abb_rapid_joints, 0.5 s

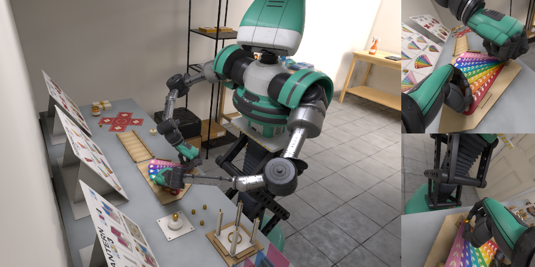R joints 54 47 -77 108 96 -77 -86, 304 -94 26, 1 0 -100, -75 66 -1, 3, tips 17 33 106, 18 58 108, 7 45 63, -10 43 56, -22 41 51. L joints 56 29 -77 80 106 -50 -47, 422 -34 12, -27 -22 -94, -19 97 -17, 0, tips 18 -38 106, 19 -56 108, 6 -43 74, -10 -40 66, -21 -39 60. Torso joints 282. Base. Camera 800 742 747, -47 -73 -49, -86 51 6
T_ROB_R: MoveAbsJ [54.1,47.3,-76.8,107.6,95.9,-76.7,-86.2], vmax, fine, tool0;
T_ROB_R: g_MoveTo 3.2;
T_ROB_R: Set_thumb [17.0,33.4,106.3];
T_ROB_R: Set_index [18.3,58.0,107.9];
T_ROB_R: Set_middle [6.5,45.2,62.5];
T_ROB_R: Set_ring [-9.8,42.5,55.9];
T_ROB_R: Set_little [-22.0,41.4,51.0];
T_ROB_L: MoveAbsJ [56.2,29.4,-77.3,80.0,105.7,-49.6,-46.7], vmax, fine, tool0;
T_ROB_L: g_MoveTo 0.0;
T_ROB_L: Set_thumb [17.8,-37.7,106.3];
T_ROB_L: Set_index [18.6,-55.7,107.7];
T_ROB_L: Set_middle [5.8,-43.4,74.2];
T_ROB_L: Set_ring [-9.8,-40.5,66.3];
T_ROB_L: Set_little [-21.3,-38.8,59.8];
Set_torso [282.2];
Set_base [0.0,0.0,0.0];

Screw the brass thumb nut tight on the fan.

T_ROB_R: MoveAbsJ [41.3,64.3,-72.2,125.4,70.7,-43.6,-28.0], vmax, fine, tool0;
T_ROB_R: g_MoveTo 0.0;
T_ROB_R: Set_thumb [19.1,45.4,101.3];
T_ROB_R: Set_index [21.3,45.0,99.9];
T_ROB_R: Set_middle [6.5,44.4,63.2];
T_ROB_R: Set_ring [-9.9,42.7,55.7];
T_ROB_R: Set_little [-21.7,41.4,51.0];
T_ROB_L: MoveAbsJ [55.9,29.2,-77.3,79.5,105.9,-49.7,-47.2], vmax, fine, tool0;
T_ROB_L: g_MoveTo 1.8;
T_ROB_L: Set_thumb [16.7,-33.5,109.0];
T_ROB_L: Set_index [18.4,-56.0,107.9];
T_ROB_L: Set_middle [5.7,-43.5,73.4];
T_ROB_L: Set_ring [-9.8,-40.5,66.4];
T_ROB_L: Set_little [-20.5,-38.8,59.0];
